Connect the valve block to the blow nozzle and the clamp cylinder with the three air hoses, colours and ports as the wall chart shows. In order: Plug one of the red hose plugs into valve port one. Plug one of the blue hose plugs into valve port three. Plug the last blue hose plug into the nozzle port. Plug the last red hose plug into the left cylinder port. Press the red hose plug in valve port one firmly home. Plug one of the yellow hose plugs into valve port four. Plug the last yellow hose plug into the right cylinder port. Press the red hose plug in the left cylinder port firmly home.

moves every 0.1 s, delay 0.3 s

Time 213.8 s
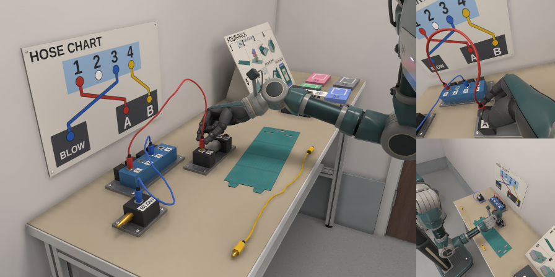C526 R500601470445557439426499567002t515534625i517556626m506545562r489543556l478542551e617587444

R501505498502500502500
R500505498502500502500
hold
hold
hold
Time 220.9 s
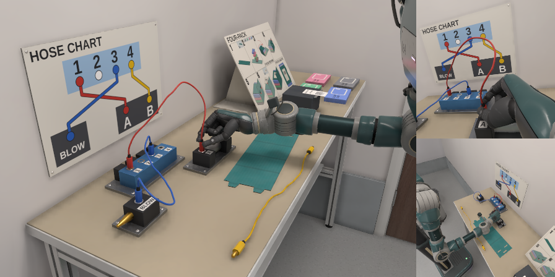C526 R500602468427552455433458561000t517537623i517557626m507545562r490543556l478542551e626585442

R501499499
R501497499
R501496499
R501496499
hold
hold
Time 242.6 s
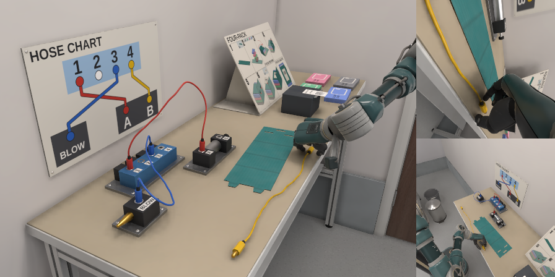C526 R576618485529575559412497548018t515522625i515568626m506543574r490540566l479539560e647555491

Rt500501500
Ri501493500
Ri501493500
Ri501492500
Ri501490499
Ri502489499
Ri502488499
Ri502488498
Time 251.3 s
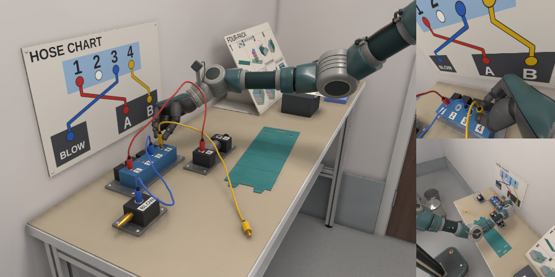C526 R470601475471563428407501537007t517525625i517548624m507545562r490543555l478542551e585561476

R502501498t501520494i504481491
Rt501523493i504478489
Rt502527491i505476486
Rt503530490i506474484
Rt503533488i506471482
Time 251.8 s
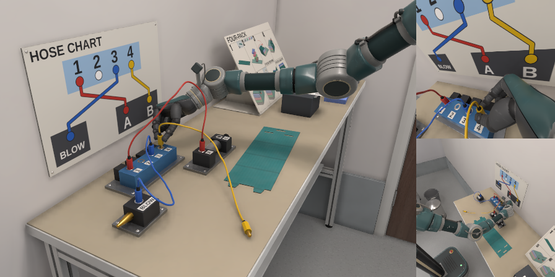C526 R470602475471563428407501538007t517525625i517548624m507545562r490543555l478542551e584561475

R502502498501500501500
R502503498501500502500
R502504498501500503500t503532488
R502505498502500503500
R502506498502500502500
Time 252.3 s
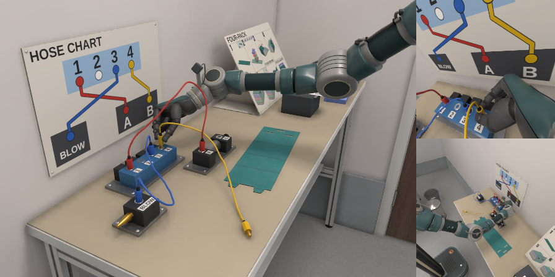C526 R470602475471563428407500538006t516525625i517547624m507545562r490543555l478542551e584561475

R502506498502499502500
R502505498
hold
hold
R501501498
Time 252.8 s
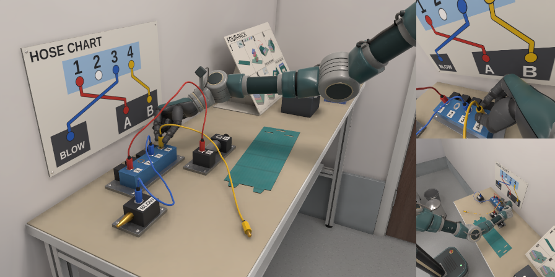C526 R470603475468563429407495537006t517525625i517547624m507545562r490543555l478542551e585563474

R501499498t501525493i505478488
Rt500509499i501492497
Rt501500500i500501500
Rt501499500i500501500
Rt501499499i500502499
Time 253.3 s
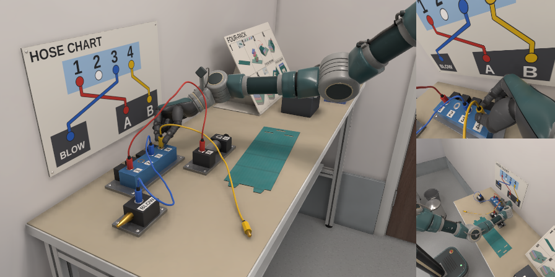C526 R470603475468563429407495537006t517525625i517547624m507545562r490543555l478542551e585563474

R501499499t500498499i500502499
Rt499496499i499508500m500500502r500499501l500499501
Rt498492500i498520501r500499502
Rt498494500i498520501m500499507r500498506l501498505
Rt499498500i499514501m500498508r500499504l500499503
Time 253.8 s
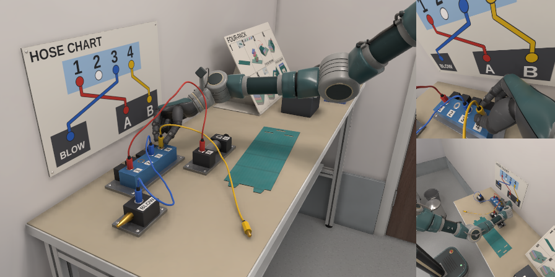C526 R470603475468563429407495537010t517522624i517550624m507545562r490543555l478542551e586563474

Rt499503500r500498507l501499506
Rt500505500m500501503
R502499498500500502500t500506500m500500503r500499505l501499504
R504497497503500507500t500507499i500495499r500500502
R506496496506500513500t500502500i500498500e514512496
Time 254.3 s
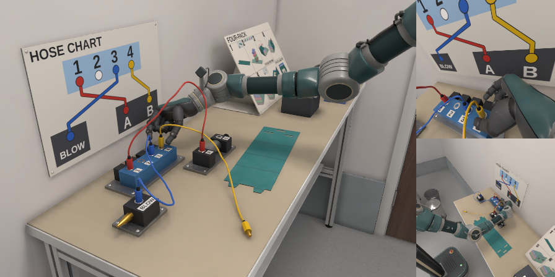C526 R470603475468563429407495537025t516517624i515571625m507543571r490541561l478540555e586563474

R507495495507500517500t500503500i500497500e516515492
R507495495507500518500t500511498i501490498m500500498r500501498l500500498
R506495495507500517500t500503500i500496500m500500501r499500500l500500501
R505496495507500516500t499502501i499497501l500500501
R504498497504500511500t500499501i500501501r500500501l500500501
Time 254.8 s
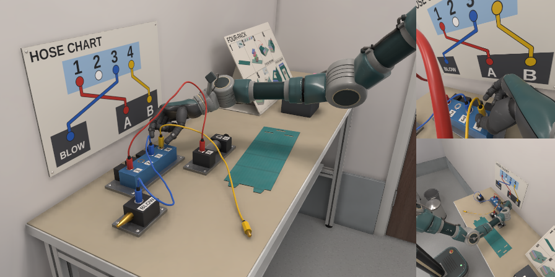C526 R472601474458561433409477536018t516523624i515569625m507543574r491540566l479539559e591567473

Rt501514497i502487496m500501498r500500499l500500498
R501499499t500502499i500498499m499501500r500500501l501500500
Rt499499501i499503501r500500501l500500501
Rt499495501i498507502r500500501l500500501
Ri499504501
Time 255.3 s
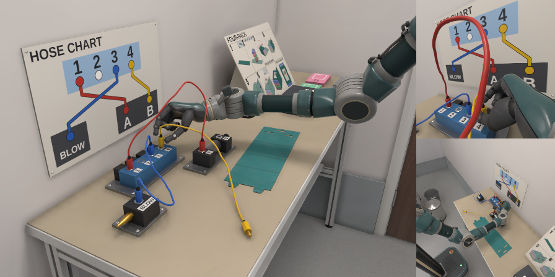C526 R473600473445556438417455533007t515531624i516561625m507543574r490540565l479539559e595573466

R501500498t500499500i500501500
R501501497t500505500i500495500
hold
Rt500505500i500495500
Rt500504500i500498500
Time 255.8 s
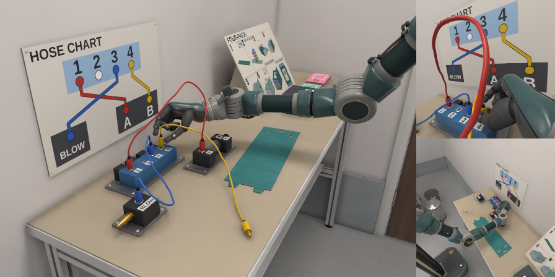C526 R473600473445556438417455533010t515529624i515564625m506544574r490540566l478539560e595573466

Rt500501499i500497499
Rt501509497i502488496m500499498r500500498l501500499
Rt501515495i503483494m500500497r500500497l501500497
Rt502517494i503482493
Ri503483493m500500497r500500497l501500497
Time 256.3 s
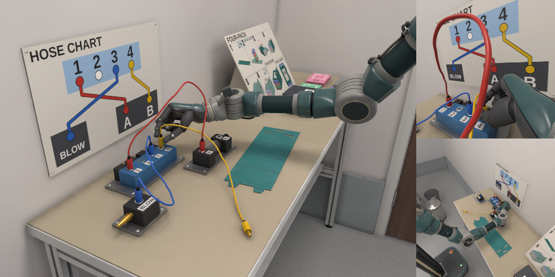C526 R473600473445556438417455533003t515534624i515560626m506544574r490540566l478539560e595574466

R501501499500500499500t502517494i503483493m500500497r500500497l501500497
R501502500500500498500t502517494i503482493
R501505500499501497500t502520492i503479491m500500497r500500497l500500498
R500507500499501497500t503523490i505476489m500500497l500500498
R501507499500500497500t503526489i504474487r500501497
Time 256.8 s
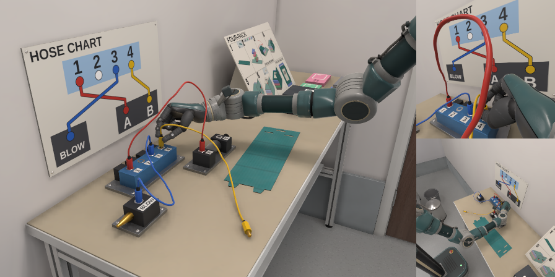C526 R473600473445556438417456533000t515536624i516557625m506544570r490540561l479539555e595574466

R500505499t501526488i500474486m501500497l500501498
Rm501500497r500501498
hold
Rm500501498r499501499l500501499
R502508499
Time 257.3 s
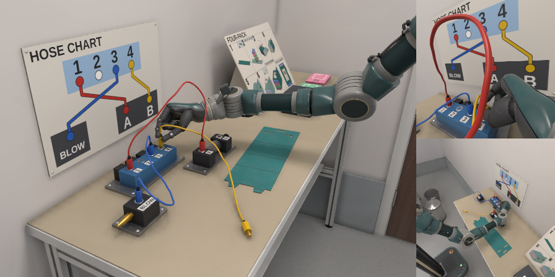C526 R473601473447557437415459534000t516538623i517556625m506544566r490541558l479540552e594573467

R503511499
R503514499i504473486r500501499l500501499
R503516499
R503517499
R503518499
hold
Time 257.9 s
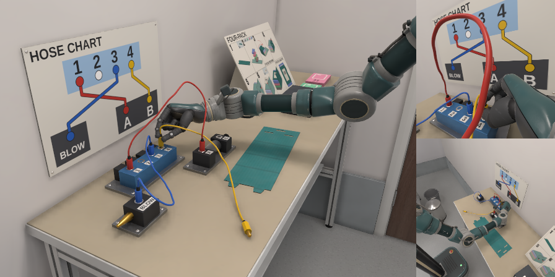C526 R473601473446556437416458534000t516539623i517557625m507545563r490542556l478541551e593573466

R502518499
R501518499
R500518499
R501518499
R503518499
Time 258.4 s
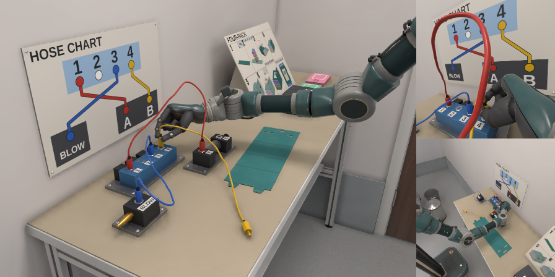C526 R473601473446556437416457534000t517539623i517558625m507545563r490542556l478542550e593573466

R504518499
R504518499
hold
hold
R505510498
R507504498
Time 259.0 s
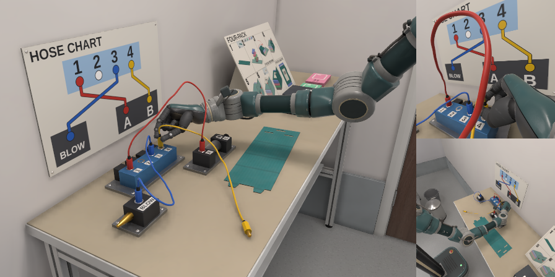C526 R473601473446556437416457534000t517540622i517558625m507545563r490542556l478542550e592573466

R508503498
R507505500
R506509500500500499500
R505513501
R504516501
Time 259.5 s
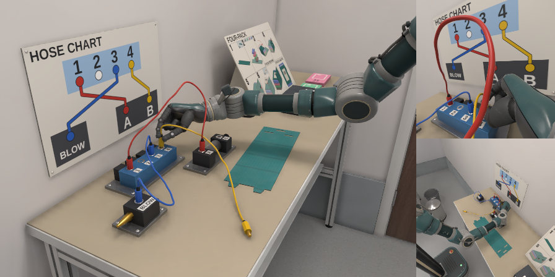C526 R474601473447557437416458534000t516540622i517558625m507545563r490542556l478542550e595573467

R504518501
R504519501
R503520501
R503521499
R502521497
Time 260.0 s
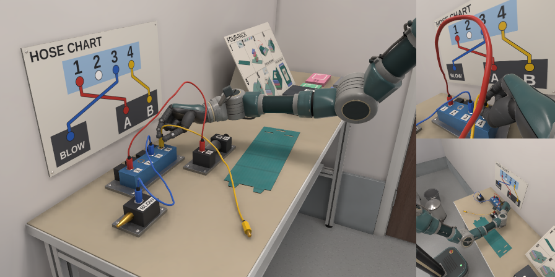C526 R474601473446555437416457534000t516541622i517558625m507545563r490542556l478542550e594573466

R501521497
R500520498
R501520501
R502516503
R503516503
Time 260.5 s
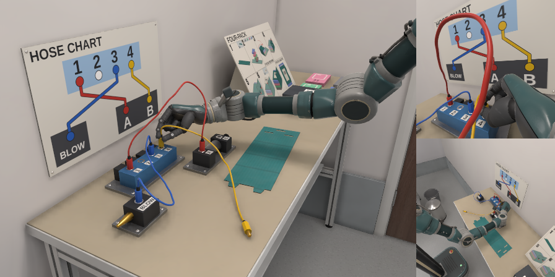C526 R474601473446555437417457534000t517541622i517558625m507545563r490542556l478542550e593573465

R502516502
R503516501
R505516500
hold
hold
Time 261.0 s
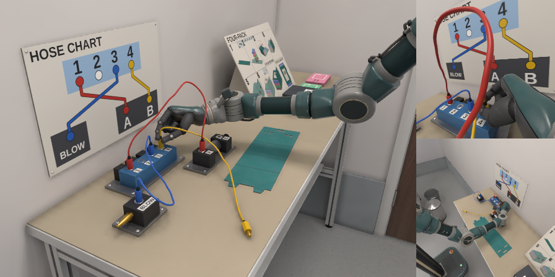C526 R473602473446556437416457534000t517541622i517558625m507545563r490542556l478542550e592573465

hold
R503511501
R502506501
R500502502
R499497502
R500496502
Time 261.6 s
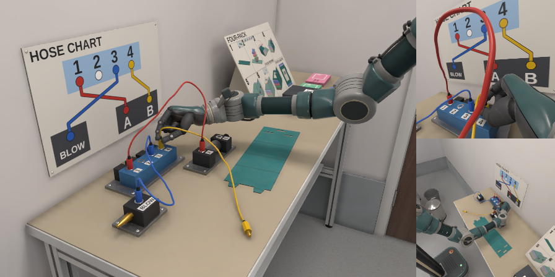C526 R473602472447556437416458534000t517541622i517558625m507545563r490542556l478542550e593573465

hold
hold
R501499501
R501501501t502523490i505473487r500501500
Rt501516494i503481492m500500502r500500502l500499501
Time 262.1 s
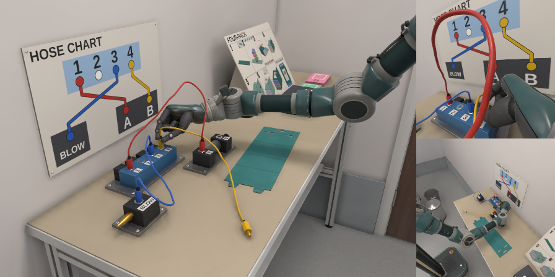C526 R473602473448557437415460533000t516539622i516556625m507545563r490542556l478542550e594573466

Rt500501500i500496498m500499503r500498506l501499503
Rt499491501i499508500m499499509r500498505l501498507
Rt499489501i499510500m500499506r500498508l501499505
R501501501t499488501i499509500m500500503
Rt499494501i499506501m500500502r500500504l500500502
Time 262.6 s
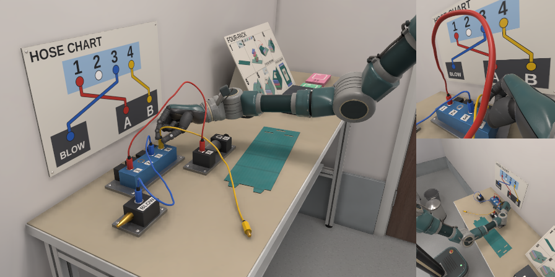C526 R473602473448557437415459534000t516538623i516557625m507545565r490541559l478541552e594573466

Rt500499501i500501501
Ri500499500l500500502
R501497499499500498500m500500502
R502495502498500496500
R503492509496500491500m500500502l500499501e501487520
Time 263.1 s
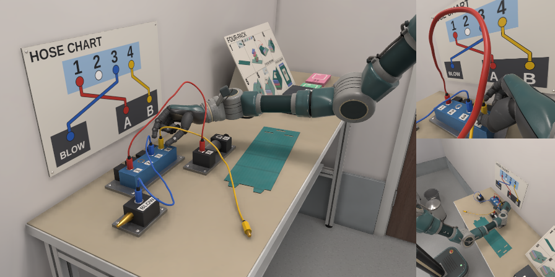C526 R473602473447557437415459534014t515527625i515567626m506544572r490540566l478540558e594573466

R506491516494500486500t500498499i500502500
R510488527493501483500
R512487530493500483500
R509490521496500489500t500499500
hold
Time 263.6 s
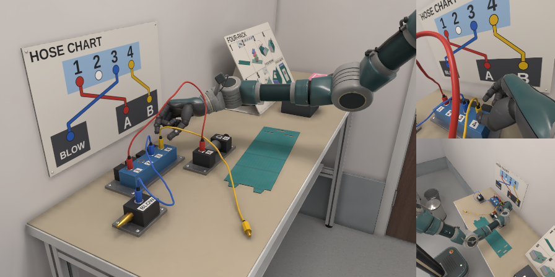C526 R475599478457560433410475536013t515527624i515567625m506544574r490540566l478539560e594569473

R501500498500500499500
hold
R503499500
R514496508501499500500
R527492517501498499500
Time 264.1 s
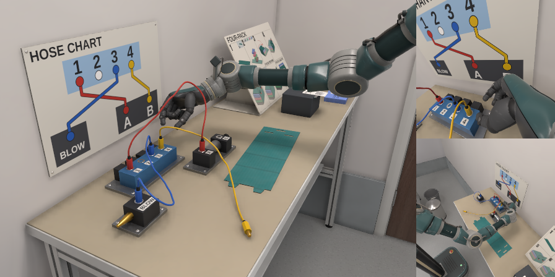C526 R477597485465562430408490537015t515526624i515568625m506544574r490540566l478539560e594562481

R540489521502497499500
R547488518502496499500
R552489506502495498500
R552489493502494498500e549492516
R550491481503493498500
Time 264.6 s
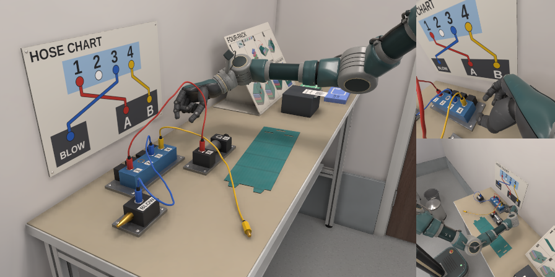C526 R490594493468564431407490534015t515526624i515568625m506544574r490540566l478539560e602561485

R547492472503493498500
R541495463502493497500
R534497456502493497500
R525501450503492498500
R517502447504491498500
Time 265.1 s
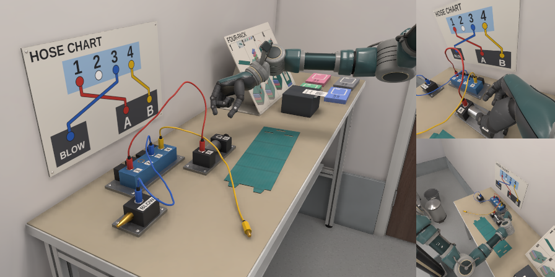C526 R516590486477569431403492524015t515526624i515568625m506544574r490540566l478539560e628557493

R509503444503491498500
R502504443503491498500
R496504442503492498500
R493504443503492498500
R490505443503493498500
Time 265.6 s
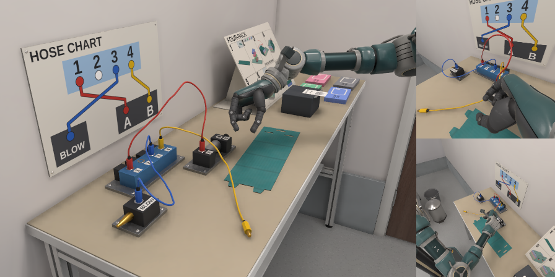C526 R527591460490574433401495509015t515526624i515568625m506544574r490540566l478539560e638554495

R488507444503493499500
R488510445503492499500
R490515447503492499500
R494521453503494499500
R499525461502496500500
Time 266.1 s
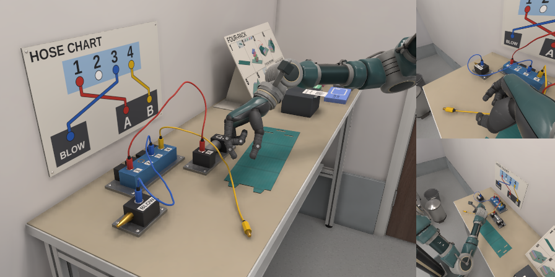C526 R523594431502577437400498495015t515526624i515568625m506544574r490540566l478539560e627562489

R502525471502497500500
R503521479
R502512488
hold
hold
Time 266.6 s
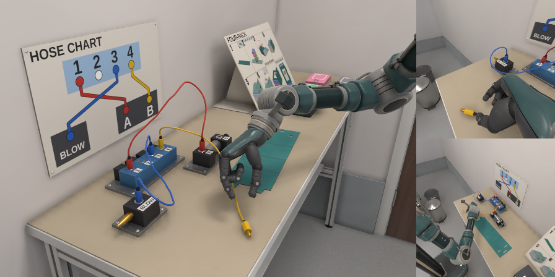C526 R522606411508580441401500486015t515526624i515568625m506544574r490540566l478539560e618572478

hold
hold
R503512489500499500500
R505523480
R505525480
R503518488
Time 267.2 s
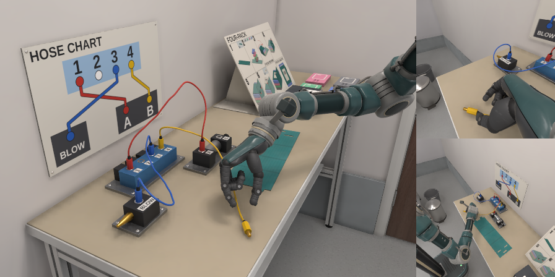C526 R522608409508580441401500486015t515526624i515568625m506544574r490540566l478539560e618574476

R501511495
hold
hold
hold
R501502498
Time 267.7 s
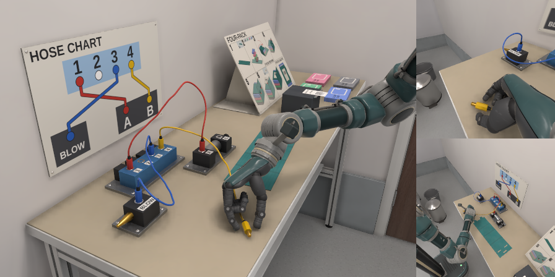C526 R523618403509580440401500485015t516525624i515568625m506544574r490540566l478539560e618577470

R501504498
hold
Ri499501500
Rt498500501
Ri499502501
hold
R500502498500500499500t497500500
R499501498501500498500
hold
R500502498t497501499i499504500
hold
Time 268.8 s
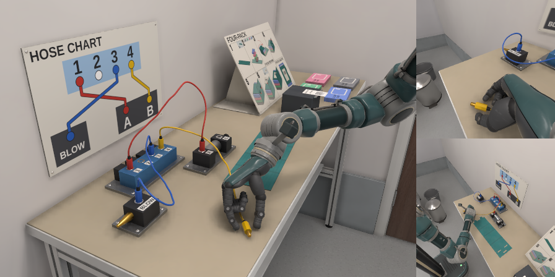C526 R523618403509580440401500485015t516525625i515567626m506544574r490540566l478539560e618577470

Rt499507499i500496500
Rt500506500
hold
Rt500505500i500494500
Rt500505500i501494500
Rt500506500i501493500
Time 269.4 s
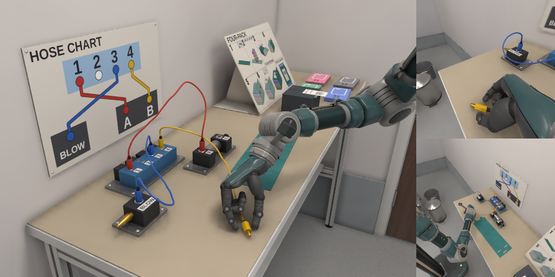C526 R522617403510580441401501485012t515528624i515565626m506544574r490540566l478539560e617577470

R503503499t500505500i501491499
Rt500505500i501492499
Rt500505499i501493498
Rt501513495i502485494m500500497r500500498l501501498
Rt501520492i503478491r500500497
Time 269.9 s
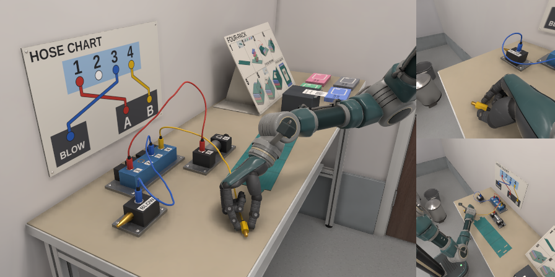C526 R522617403510580441401501485004t515533625i516560627m506544574r490540566l478539560e617577470

Rt502522491i504477490m500500497l501501497
Rt501523491m500500497r500500497
Rm500500497r500500497l501500498
Rt501522492m500500497r500500497l500500498
hold
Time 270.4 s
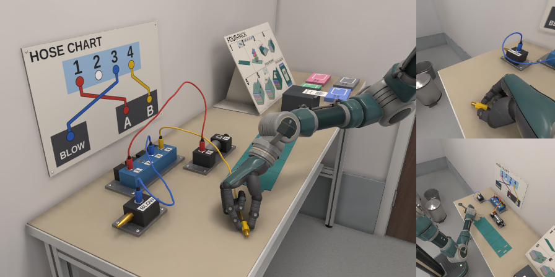C526 R522618403510580441401501485001t516535624i516558626m506544572r490540564l479540557e617577470

Rm500500497r500500497l500500498
hold
Rm500500497r500501497l500501498
hold
R502500498m500500497l500501498
R502496498r500501499
R502489499
R501480499t502515495i503484494m500501499r499501499l500501499
